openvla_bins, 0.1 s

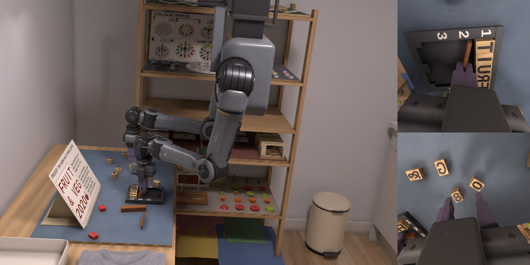R -313 116 2099, -7 94 33, 18 -31 93, 42. L -238 242 1883, -8 94 33, -97 -14 17, 5. Base. Camera 920, 8 -94 -33

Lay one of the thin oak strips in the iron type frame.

128 128 128 128 128 128 114 128 129 128 129 120 125 0 128 128 128
